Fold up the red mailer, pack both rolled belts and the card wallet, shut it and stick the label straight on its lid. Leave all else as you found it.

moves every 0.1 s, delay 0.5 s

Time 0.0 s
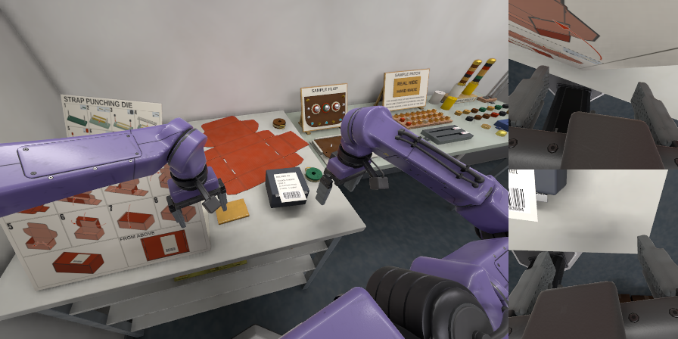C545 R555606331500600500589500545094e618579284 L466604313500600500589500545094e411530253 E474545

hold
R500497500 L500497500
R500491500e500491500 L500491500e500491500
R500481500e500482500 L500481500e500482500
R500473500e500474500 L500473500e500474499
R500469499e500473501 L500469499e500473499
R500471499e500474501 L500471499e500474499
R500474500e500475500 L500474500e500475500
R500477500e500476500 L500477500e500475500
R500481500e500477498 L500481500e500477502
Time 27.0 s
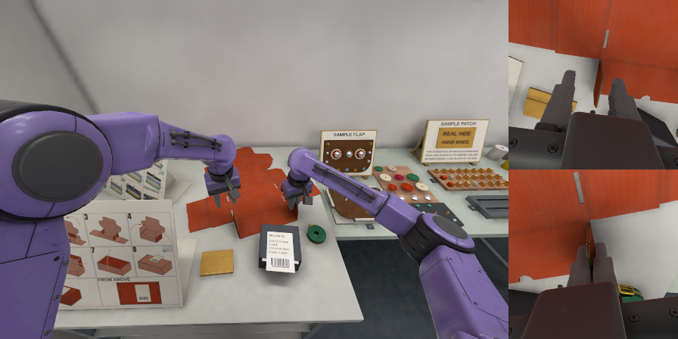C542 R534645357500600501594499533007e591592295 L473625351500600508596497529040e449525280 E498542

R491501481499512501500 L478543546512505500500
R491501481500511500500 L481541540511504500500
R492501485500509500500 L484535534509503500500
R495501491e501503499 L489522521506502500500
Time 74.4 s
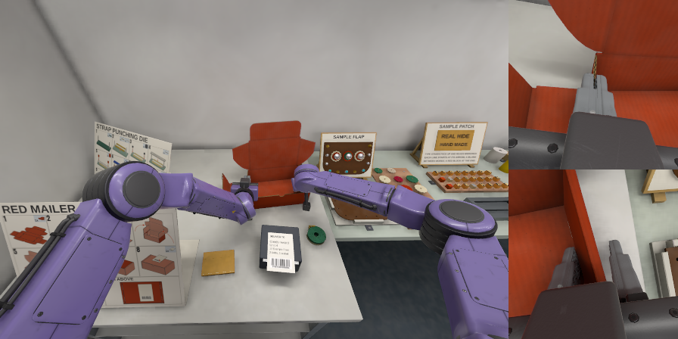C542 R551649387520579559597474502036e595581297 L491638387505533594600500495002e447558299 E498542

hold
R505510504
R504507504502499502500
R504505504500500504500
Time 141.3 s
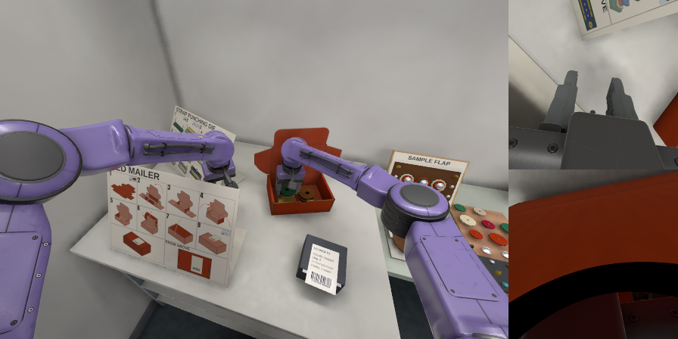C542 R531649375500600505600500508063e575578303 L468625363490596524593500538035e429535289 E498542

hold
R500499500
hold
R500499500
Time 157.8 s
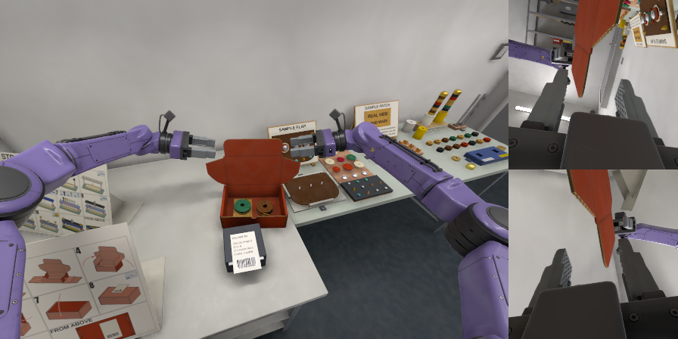C542 R529593379405527513485497401055e603577290 L465593377595527517481504598055e408549290 E498542

hold
hold
R506502512500503500500 L512500500500504500500
R513505524500506500500 L524500500500509499500
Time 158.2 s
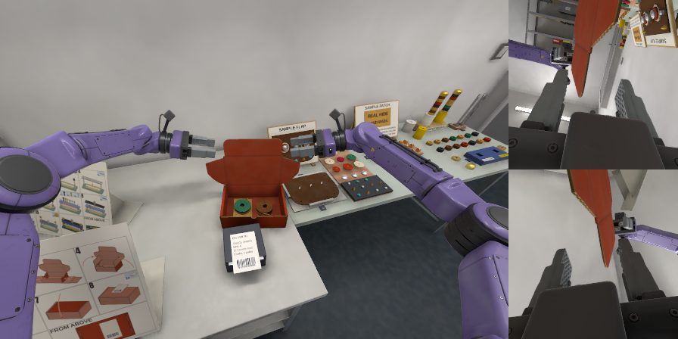C542 R529594379405526513485497401055e603577290 L465593377595527517481503598055e413546291 E498542

R517507534499509500500 L534500500499513499500
R517508534499509500500 L534501500499513499500
R512506523 L524501499500509500500
R506502510
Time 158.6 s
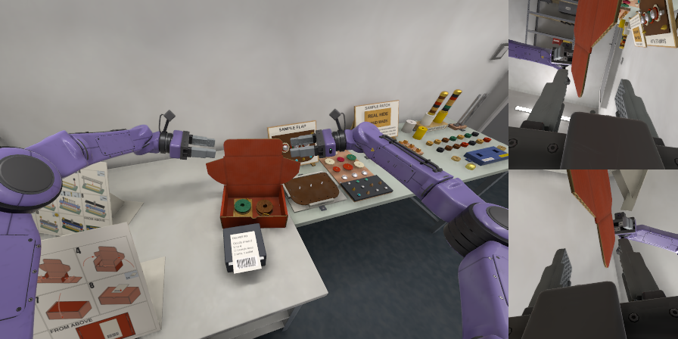C542 R529594380405527514484497401055e602578291 L466593378595527516482503598055e413547291 E498542

hold
hold
hold
L500500501
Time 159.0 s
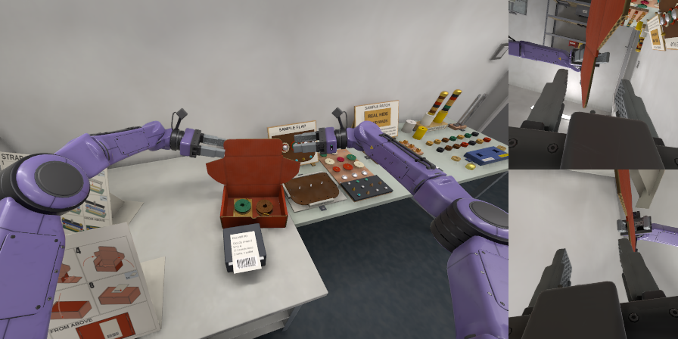C542 R534596390406527522476496403055e596578294 L476593377597526503496505600055e420555296 E498542

hold
R500504500 L500499500500500500460
R501512499 L500500499500500500460
R502524499 L500500499500500500462
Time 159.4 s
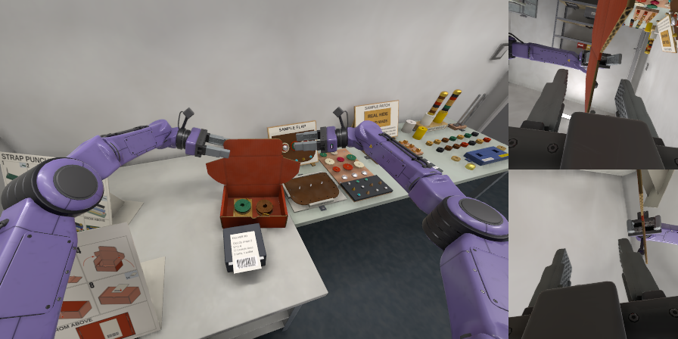C542 R535596391407527524475496403055e596578295 L478593377597526501498504600055e421555296 E498542

R504534499
R505538499
R504534499
R503523495501500500500e503514496 L500500499501500500500
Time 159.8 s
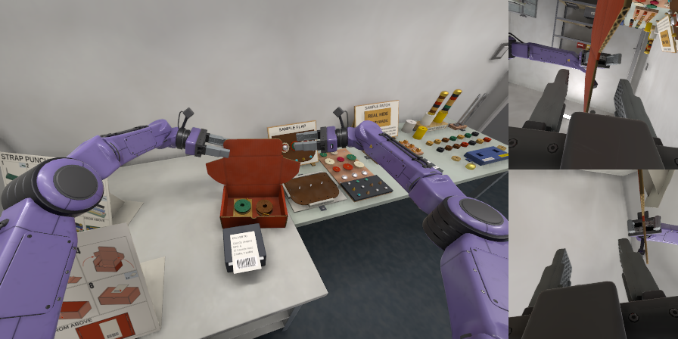C542 R535597391407527524474496403055e595579295 L478593377597526501498504600022e421556296 E498542

R501511488503499500500 L500500496503500500500
R498501479504496500500 L500500494504500500500
R494498472503491500500
R487499470501487500500
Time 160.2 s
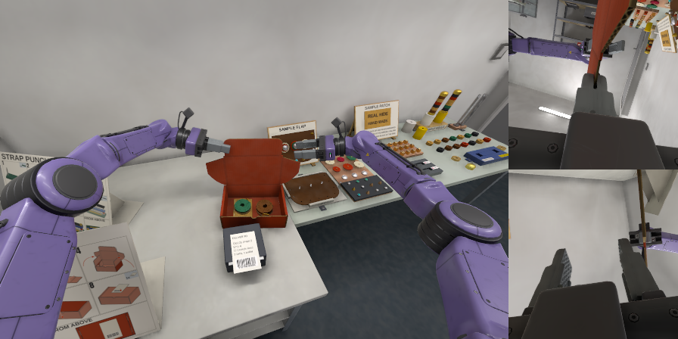C542 R537610391407527524475496403055e594584295 L478593377597526501498504600002e421555296 E498542

R479500471500485500500
R471501475500484500500
R464500480500485500500
R461500488500489500500
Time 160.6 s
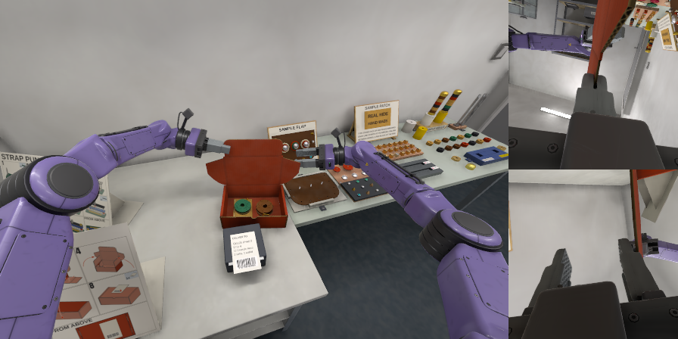C542 R537613386406526522477499403055e600586291 L478593376597526502498500600002e419553295 E498542

R463500496
R466500503
R469500506e481503510
R474500506e483503508
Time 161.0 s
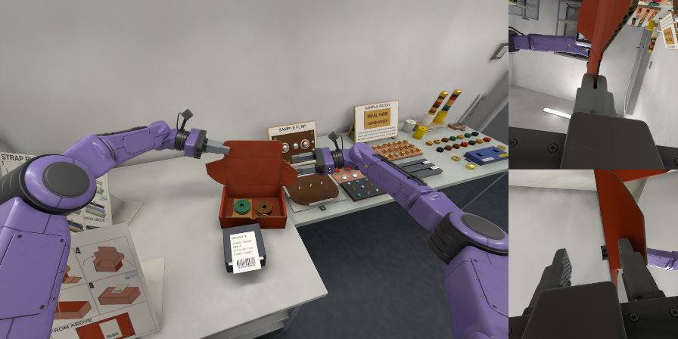C542 R528613376403526503497500400055e597586293 L478593376597526501499500600002e419553295 E498542

R484500505e489504504
Re495500503
L501500500
hold
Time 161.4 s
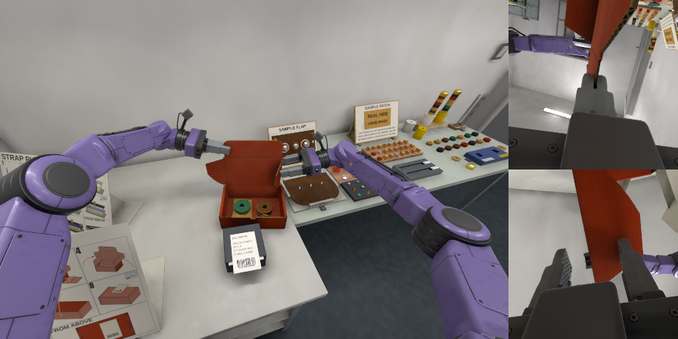C542 R518613375403526498502500400055e591586296 L478593375597526501499500600002e419553295 E498542

hold
R499500499500500500460
R499500497500500500460
R500500497500500500460
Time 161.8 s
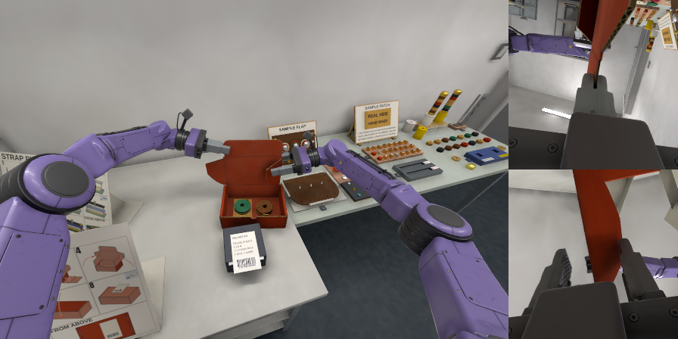C542 R513613376403526498502500400055e588587298 L478593376597526502498500600002e419553295 E498542

hold
hold
hold
hold
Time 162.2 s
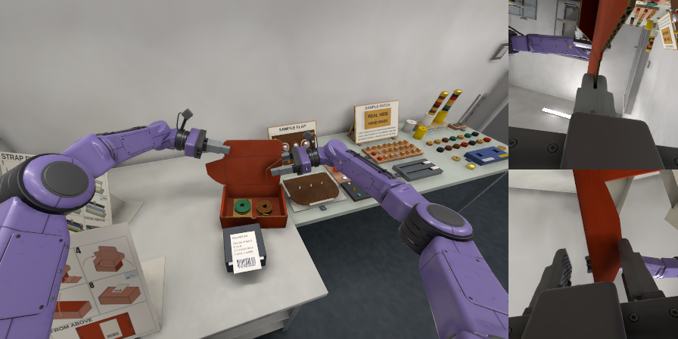C542 R512612376403526498502500400015e589586297 L478593376597526503497500600002e420552295 E498542

hold
R501500502
R501500503
hold
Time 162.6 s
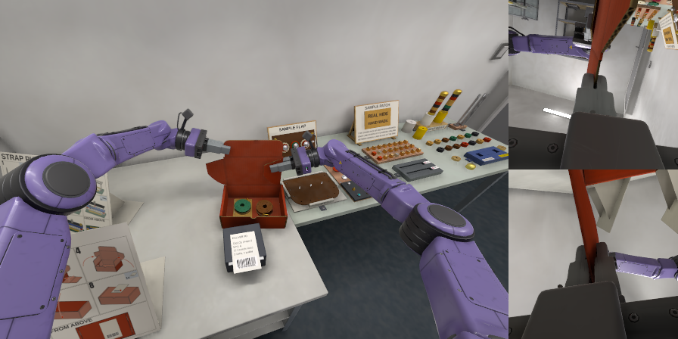C542 R512613375403526496504500400009e589586297 L478593376597526501499500600002e420553295 E498542

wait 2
L500500500500499500540
L500500500500499500540
L500500500500499500540
L500499500500500500524
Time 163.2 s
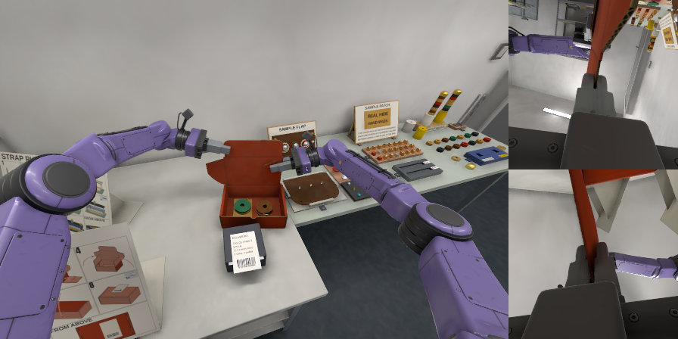C542 R512613375403526495505500400009e588586298 L478593376597526501499500600002e420553295 E498542

hold
hold
L500500500
hold
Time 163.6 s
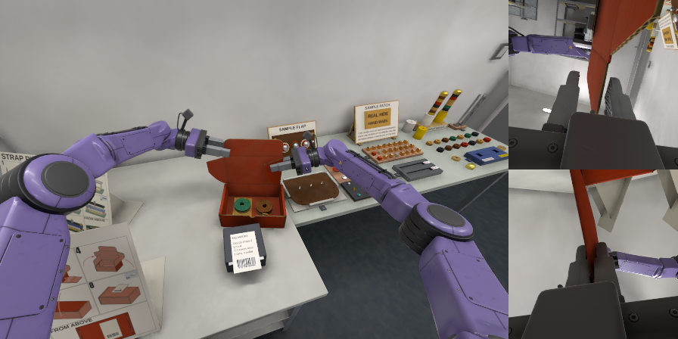C542 R513612376403526498502500400009e589586297 L478593376597526502498500600042e420553295 E498542

L495500500500498500500
L485500500500494500500
L475500502500490500500e486483490
L469501506500487500500
L467503517500486500500
L466506530500485500500
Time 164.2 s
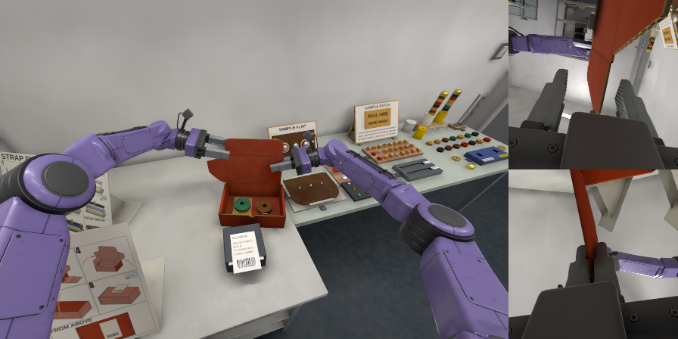C542 R513613376403526498502500400009e589586297 L478593376597526502498500600055e419553295 E498542

L469515534500487500500
L476526527500491500500
L485538516500495500500
L491546507
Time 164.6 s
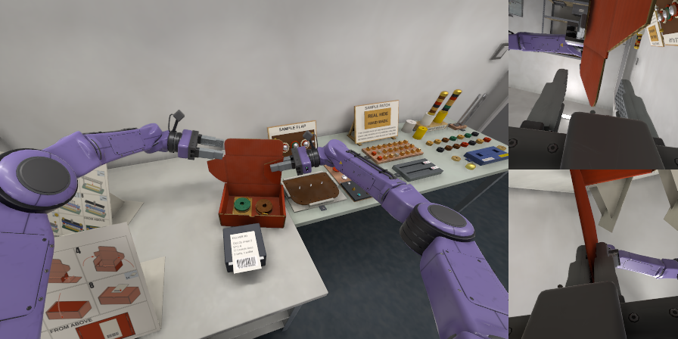C542 R513612376403526498502500400009e589586297 L468593378595526516484500599055e414547292 E498542

L495542499
R500500500 L497531490499501501500
L502511485500504500500
L507501476500509501500
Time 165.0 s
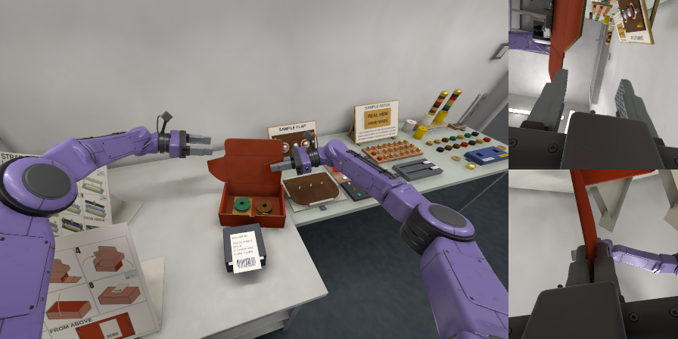C542 R513612376403526498502500400009e589586297 L459599387593526527472500596055e413557294 E498542

L515499470500513501500
L522499470500516500500e507494501
L530500475500516500500
L535500482500514500500
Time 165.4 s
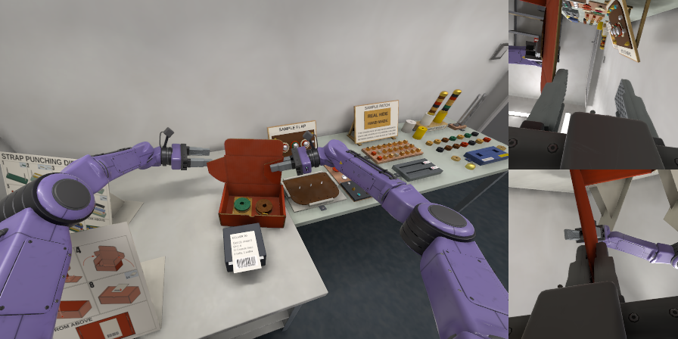C542 R513612376403526497503500400009e589586297 L458612386593526527472501596055e412562295 E498542

L537500490500510500500
L535500497
L532500503
L530500507
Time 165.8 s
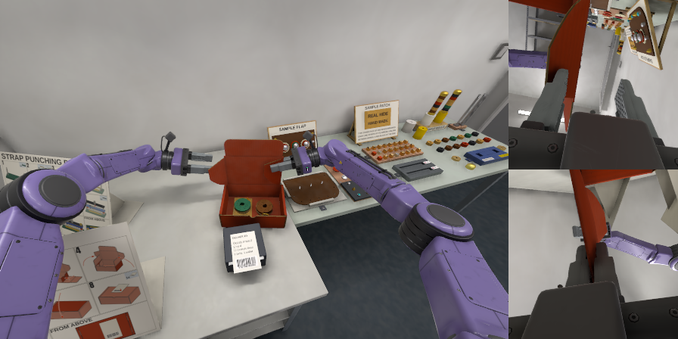C542 R513613375403526496504500400009e588586298 L464612376596526511489500599055e414560295 E498542

L524500507500500500500
L515500505
hold
hold
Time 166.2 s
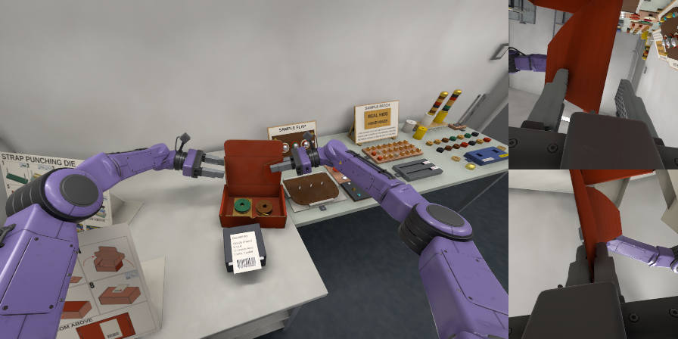C542 R513613376403526496504500400009e589587298 L476613374597526502498500600055e419562297 E498542

hold
hold
hold
L500499499500500500460
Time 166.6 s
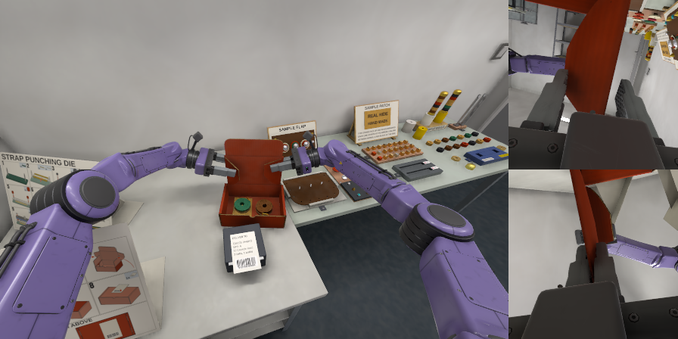C542 R513613376403526498502500400009e589586297 L482613376596526501498500600055e423564298 E498542

L500499497500500500460
L500500497500500500462
hold
L500500500
L501500501500498500500
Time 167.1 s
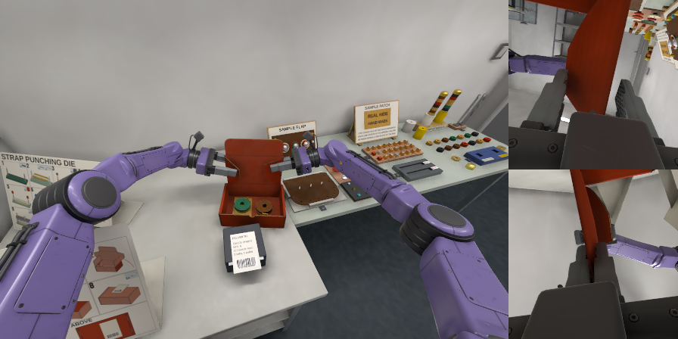C542 R513613376403526498502500400009e589586297 L482613376596526502498500600053e423564298 E498542

hold
hold
hold
R500500497507504500500 L501500496507497500500
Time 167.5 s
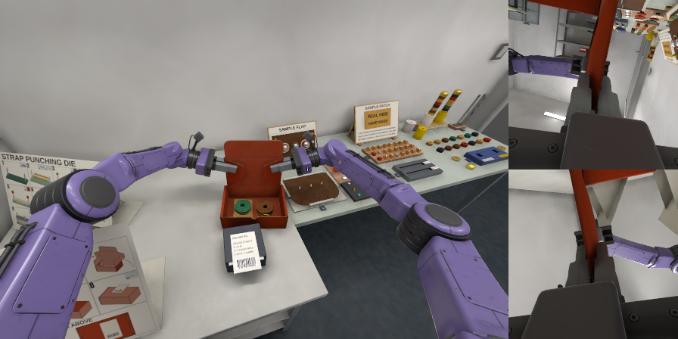C542 R513613375403526494506500400009e588587298 L482613375597526500500500600009e423564298 E498542

R500501491514504500500 L501501490514497500500
R501502486520504500500 L501502485520497500500
R501503485521504500500 L501503484521497500500e488472490
R500504486521503501500 L501505484520497500500e489477491
R500506486521503501500 L500506485520498500500e490481491
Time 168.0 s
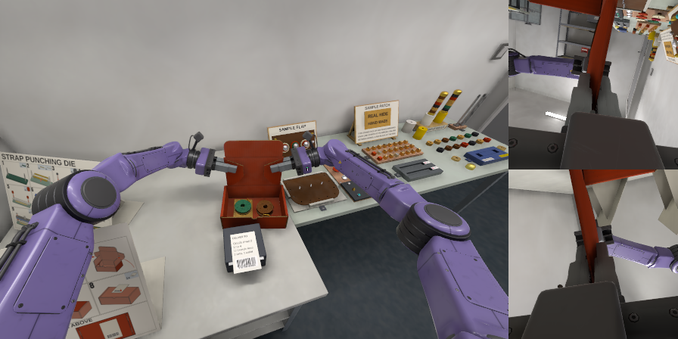C542 R513613375403526495506501400009e588586297 L483613374597526500501498600009e423563298 E498542

R500507486521503501500e522512481 L500507486520498500500e489486492
R500508486520503501500e520512481 L500508486520498499500
R500509487520503501500e517514482 L500509486520498499500
R500509487520502502500 L500509487520498498500
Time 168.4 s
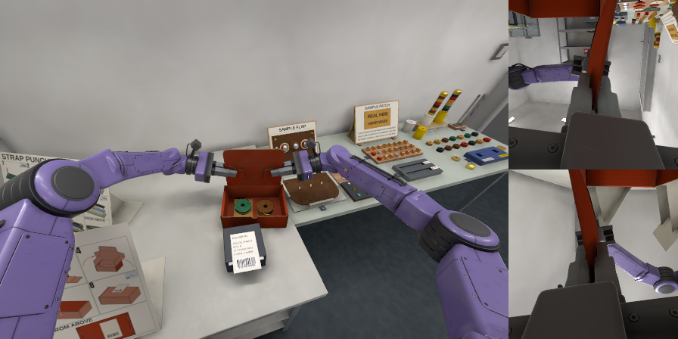C542 R513613369403525502505526404010e599588292 L483613369596526507500473596009e419554295 E498542

R500510488520502502500 L500510487520498498500
R500511488519502502500 L500511488519498498500
R500512489519502503500 L500512488519498498500
R500512490518502503500 L500511489518498497500
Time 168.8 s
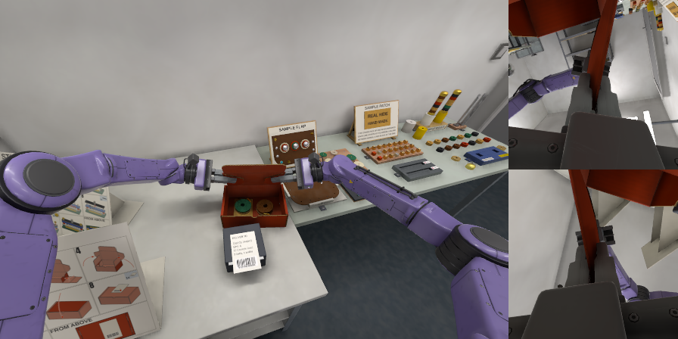C542 R513616364403524509504551414010e605591286 L483616363596524513501449586009e415550293 E498542

R500508493512502503500 L500508493513498497500
hold
hold
hold
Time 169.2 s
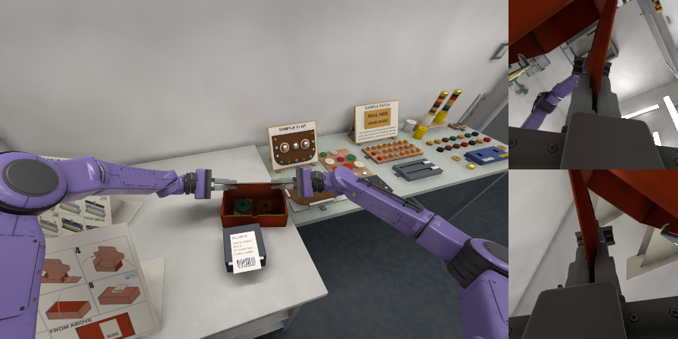C542 R513620359403520515504571430009e609595280 L483620359596521519502429570009e411550291 E498542

R500500500499502503526 L500500500
hold
hold
hold
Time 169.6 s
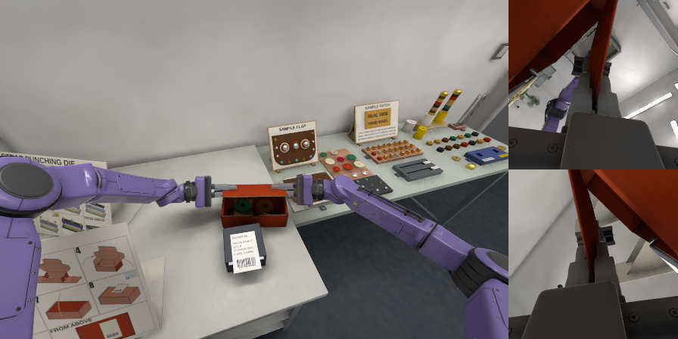C542 R513622358403518517504579439009e611598278 L483622357596519521502421561009e409551291 E498542

R501499501 L501500500499500498500
R512499501 L501500500499502501500
R524499501 L501500500499503503500
R534500501 L501500500499503503500
R535498499501499499500e511497488
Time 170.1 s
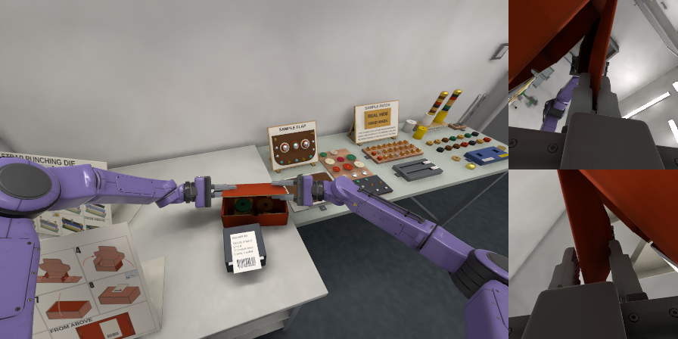C542 R513622358403517518502579438036e611598278 L483622357596518522500421561009e409551291 E498542

R528494496503498496500
R519487493505496491500
R507479490507494486500
R499473487509493483500
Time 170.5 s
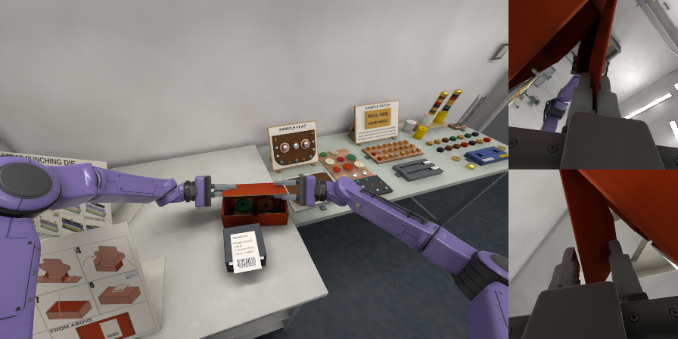C542 R518622358403516519501579438036e613597275 L483622357596520520503421562008e410550291 E498542

R493470485510492481500
R493469485510492480500
R492469485510491480500
R492469486510491480500
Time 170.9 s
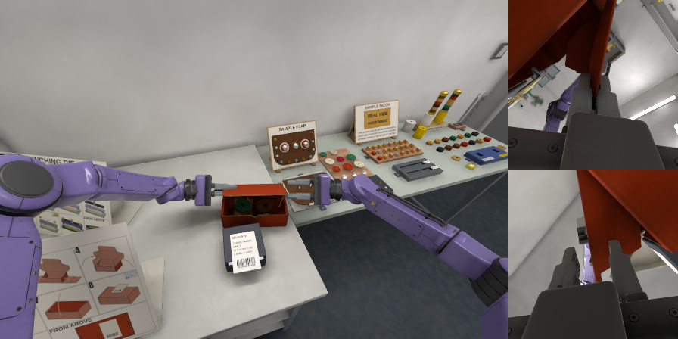C542 R528618356404524516511581443035e617593272 L483622357596521519505422562008e410550291 E498542

R490471486510491481500e495480510
R488474487510491481500 Le502499501
R482483489510492481500
R476491492510492480500
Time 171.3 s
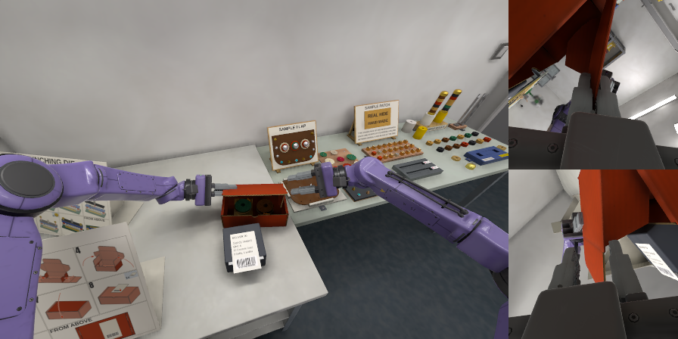C542 R526607350411544511535582455035e619583273 L483622357596521519505422562008e410550291 E498542

R470500494511491480500e478486525
R466504495511491480500e474487527
R465507496511491480500e469485528
R465506497510492481500e465482528
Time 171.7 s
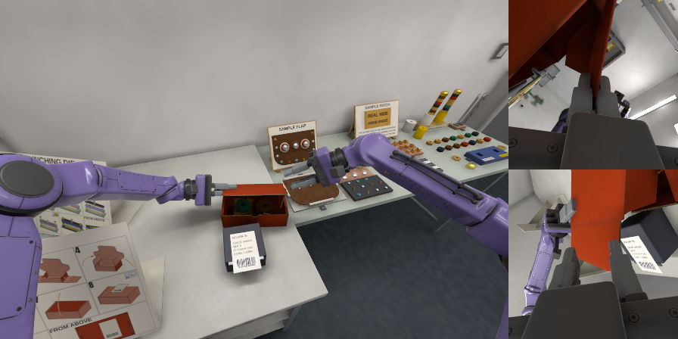C542 R521598346423563509559576470035e617575277 L483622357596521519505422562008e411550291 E498542

R465507497510492481500e463482526
R467505497510493482500e463482523
R477504498507495487500
hold
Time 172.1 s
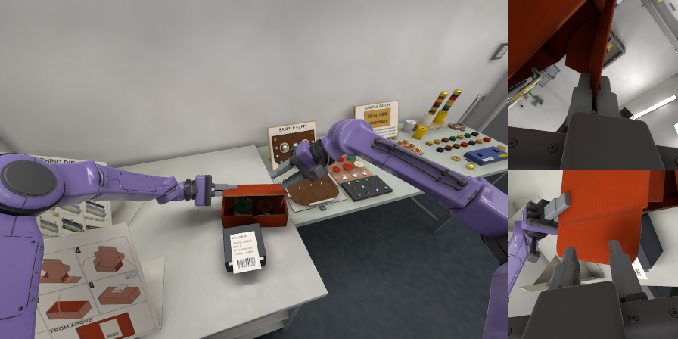C542 R512599344438577511576563485035e608570286 L483622357596521519505422562008e411550291 E498542

hold
hold
hold
hold
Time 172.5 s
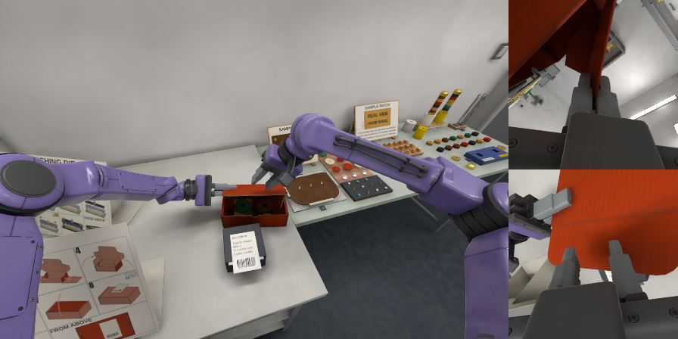C542 R499601343457589516590543501035e596564294 L483622357596521519505422562008e411550291 E498542

R499500499
R500500499500500500465
hold
hold
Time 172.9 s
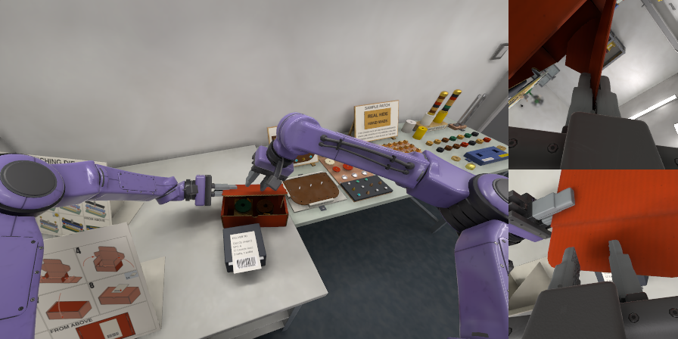C542 R498601343458589517591542502035e594563295 L483622357596521519505422562008e411550291 E498542

hold
R500506497
R501518490500499500500
R502530486
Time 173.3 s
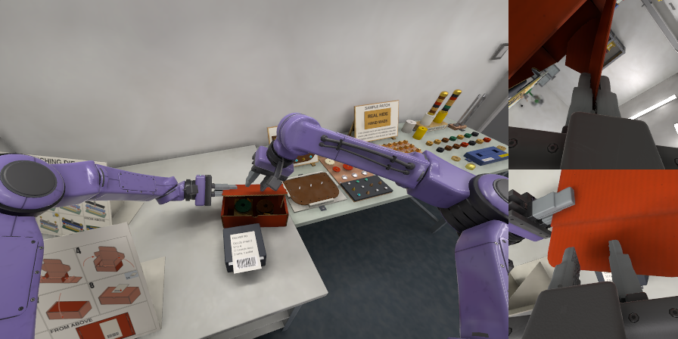C542 R498601343458589517591542502000e595563295 L483622357596521519505422562008e411550291 E498542

R502536485e508516497
R501537490e506517498
R501535496e502517500
R501530502e500514501
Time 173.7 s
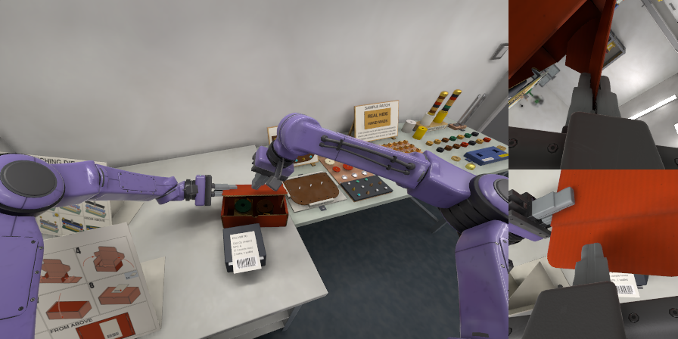C542 R498602342458589517591542502000e596564294 L483622357596521519505422562008e411550291 E498542

R501527507e498512502
R501526512e495513504
R500525516 L499498501
R500521519
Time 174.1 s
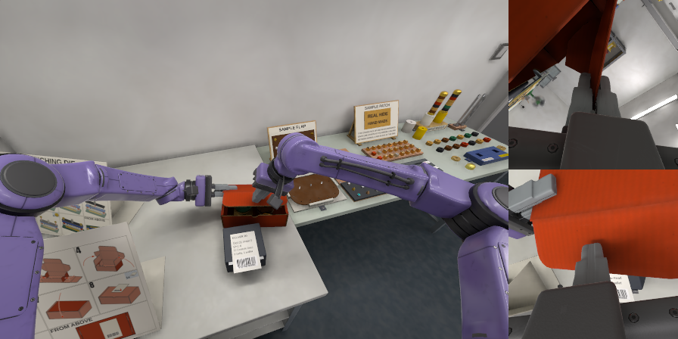C542 R499613338458589517591542502000e598569294 L483622357596521520505421561008e411550291 E498542

R500517520
R500512516 L500501497503501499500
R500508508 L502505492509503499500
R501508500 L503509487513505499500
